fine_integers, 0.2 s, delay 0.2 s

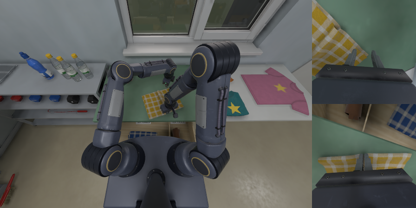R 371 -85 779, 5 2 -100, -40 92 0, 3. L 604 -97 830, 24 -7 -97, 88 -41 24, 44. Base. Head 0 60. Camera 40 0 1481, 50 0 -87, 0 -100 0
37062,-8498,77905,-6271,30258,118,341,60409,-9662,83016,24814,15863,2439,4366,0,0,0,3,10504

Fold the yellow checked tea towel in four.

37057,-8521,77888,-6271,30259,104,190,59410,-6174,83341,27429,12443,1287,4366,-21,-3,0,3,10501
